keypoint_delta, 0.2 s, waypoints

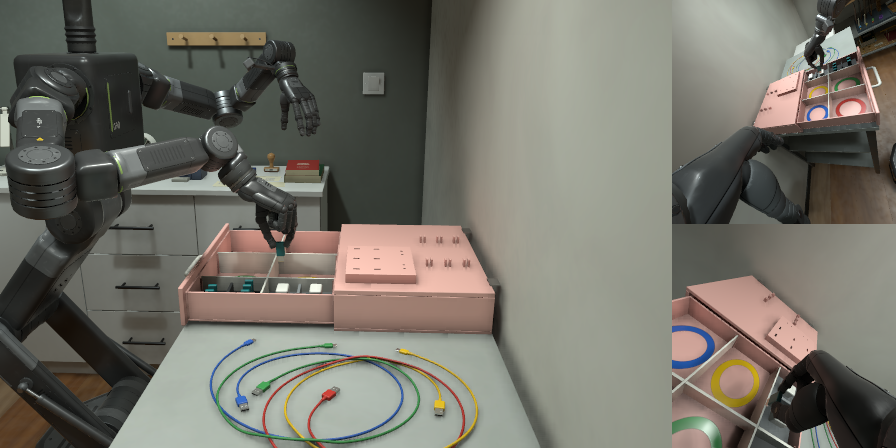R -111 388 1088, 7 100 0, 100 -7 -3, 5, tips 15 32 124, 16 59 125, 6 45 63, -10 43 56, -22 42 51. L -115 239 1584, 0 100 0, -53 0 85, 96, tips 15 12 123, 21 -106 124, 4 -106 125, -13 -107 122, -28 -104 102. Base. Camera 1324, 0 31 95, 100 0 0

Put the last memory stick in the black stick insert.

R442510485502500501492501502t501512497i502490496m500500500r500500500l501499500 L500500500 B500500500
